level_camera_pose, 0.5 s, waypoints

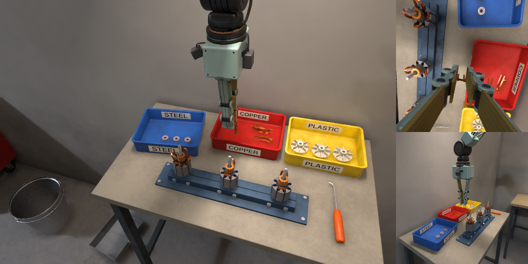R 56 526 593, 4 100 -4, 33 3 94, 18. Base. Camera 701, -4 69 72, 100 6 0
R514632398504600496533503594018 B500500500

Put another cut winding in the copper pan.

R523646424510599497532500595000
